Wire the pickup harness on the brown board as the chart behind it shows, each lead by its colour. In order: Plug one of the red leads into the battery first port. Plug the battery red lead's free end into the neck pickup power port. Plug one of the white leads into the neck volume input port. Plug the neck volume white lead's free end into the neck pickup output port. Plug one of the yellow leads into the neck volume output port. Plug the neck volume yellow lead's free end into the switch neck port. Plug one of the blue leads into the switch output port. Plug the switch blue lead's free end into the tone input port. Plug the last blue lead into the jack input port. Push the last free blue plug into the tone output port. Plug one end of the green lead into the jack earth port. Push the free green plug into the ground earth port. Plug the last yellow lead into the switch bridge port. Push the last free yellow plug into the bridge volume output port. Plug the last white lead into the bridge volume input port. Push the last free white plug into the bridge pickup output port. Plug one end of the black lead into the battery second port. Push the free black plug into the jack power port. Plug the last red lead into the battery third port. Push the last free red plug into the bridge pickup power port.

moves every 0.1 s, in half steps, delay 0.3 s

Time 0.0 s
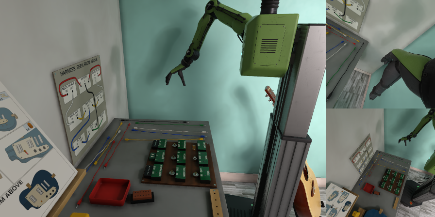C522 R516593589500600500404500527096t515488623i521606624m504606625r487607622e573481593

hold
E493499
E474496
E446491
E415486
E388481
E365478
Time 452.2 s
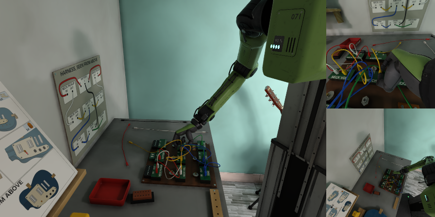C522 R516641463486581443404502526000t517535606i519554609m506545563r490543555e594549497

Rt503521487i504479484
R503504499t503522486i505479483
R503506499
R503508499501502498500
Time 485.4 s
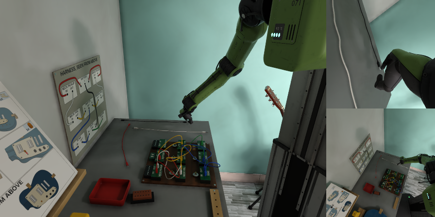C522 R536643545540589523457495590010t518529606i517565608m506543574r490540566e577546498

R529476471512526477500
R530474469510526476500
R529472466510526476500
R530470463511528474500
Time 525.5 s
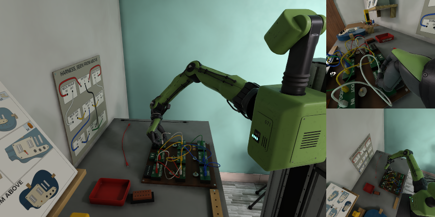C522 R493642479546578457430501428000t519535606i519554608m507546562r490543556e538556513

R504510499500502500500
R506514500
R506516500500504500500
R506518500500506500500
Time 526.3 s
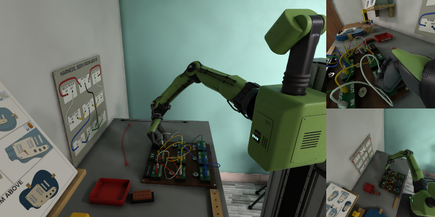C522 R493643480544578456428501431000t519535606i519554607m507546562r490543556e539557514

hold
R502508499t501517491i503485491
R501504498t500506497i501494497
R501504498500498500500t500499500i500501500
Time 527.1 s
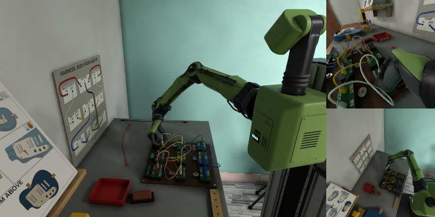C522 R493644480543578454426502432002t520533606i519555607m507546562r490543556e540558514

R486468513497500497500t498494500i498508500m500499506r500499505
R484456504494500498500t499499500i499506501r500499505
R481444492492498498500t499503500m500500506r500499506
R484452489495498496500m500500505r500499505
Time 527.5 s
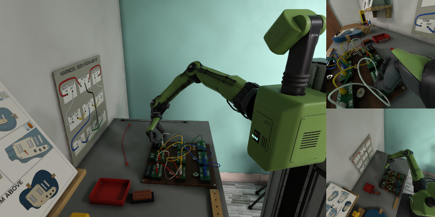C522 R491639482545576453426502432011t519527607i518562607m507545565r490542558e539557514

R492476493m500499505r500499504
R499494498r500499502
hold
hold
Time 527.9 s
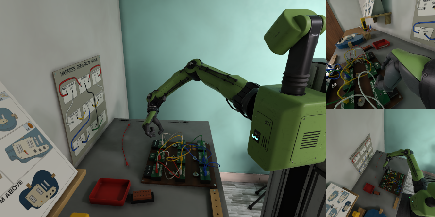C522 R488630480546574451427501432010t518529607i518564608m507544571r490541565e538554513

hold
R492480491498500499500
R484460485
R477450481498500499500
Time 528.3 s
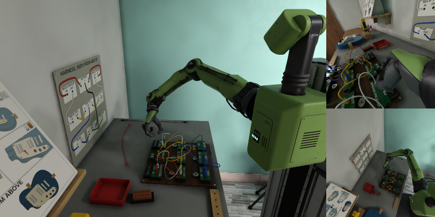C522 R488630480546574451427500432009t518530607i518564608m507543574r490540566e538554513

R477450481
R480454482500502500500
R484462485
R490478491502500501500
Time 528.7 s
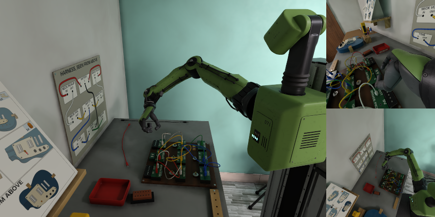C522 R484622477546573450427500432009t518530607i518564608m507543574r490540566e538550512

hold
hold
hold
hold
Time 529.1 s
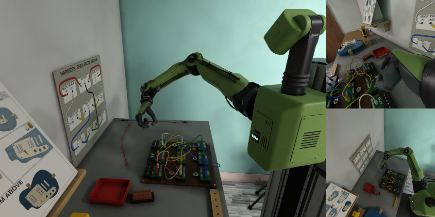C522 R481615474546574451427500432009t518530607i518564608m507543574r490540566e537546510

hold
R500492500e500492500
R500476500e500478500
R502462499e500464500
R502452499e500456500
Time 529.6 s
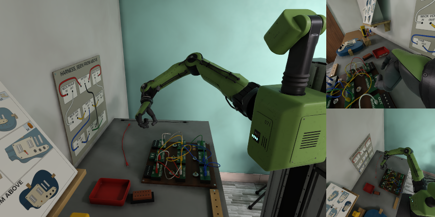C522 R481615474546574451427500432009t518530607i518564608m507543574r490540566e537546510

R502444499e500454500
R500448500e500454500
R502456501e500458500
R502456499e500458500
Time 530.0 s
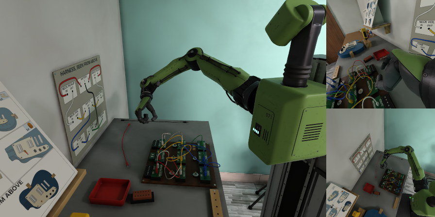C522 R481607474546574450427500432009t518530607i518564608m507543574r490540566e537539510

R502456499e500456500
R502460499e500458500
R502472501e499464502
R502486501
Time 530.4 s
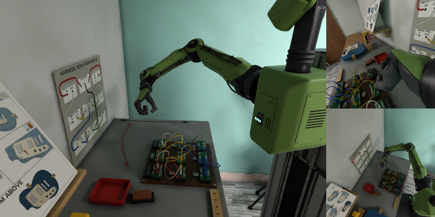C522 R481595474546573450427500432009t518530607i518564608m507543574r490540566e537526510

hold
hold
R498498499
R501498498500500500500
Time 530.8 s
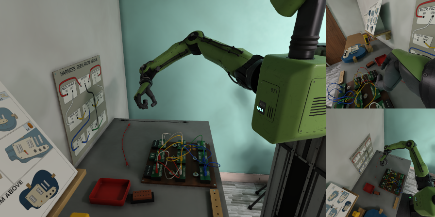C522 R481590475546574451427500432009t518530607i518564608m507543574r490540566e537521510

R500500500
R491512510500508506500
R481526523502514515500
R473534534502520521500
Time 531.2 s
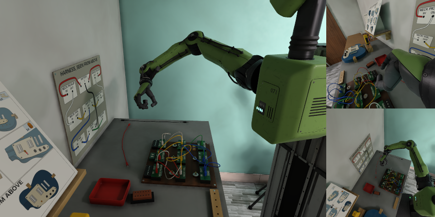C522 R481590474546574451427500432009t518530607i518564608m507543574r490540566e537521510

R467538540505524524500
R467540542507526525500
R468542545507526525500
R470542545510526524500
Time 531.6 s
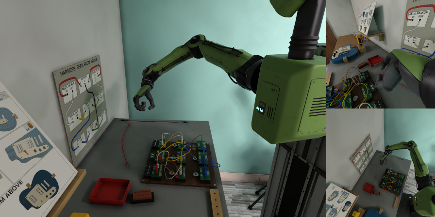C522 R476596480531579447419492441009t518530607i518564608m507543574r490540566e540526513

R471540548510526522500
R473538548511528520500
R473538548513528520500
R475538549515528519500
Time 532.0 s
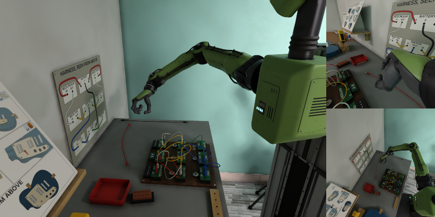C522 R467607492502586449411478459009t518530607i518564608m507543574r490540566e548536518

R479538550514528517500
R482538553514530515500
R484536554517530513500
R487534552517530511500
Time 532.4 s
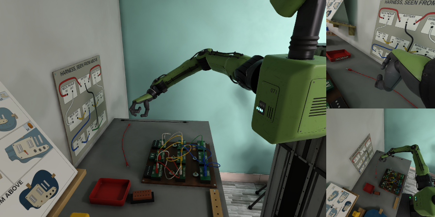C522 R462614502482589459408470474009t518530607i518564608m507543574r490540566e552542520

R489534553518530509500
R490532553519530508500
R495530553517530507500
R497528551517532505500
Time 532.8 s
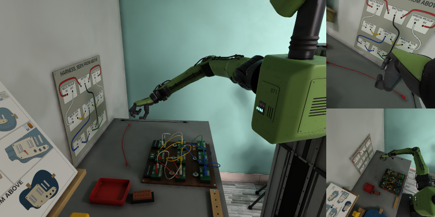C522 R458623514466591476407463491009t518530607i518564608m507543574r490540566e558551521

R502526551520532504500
R504524549518532501500
R508524550517532499500
R511522549518532497500
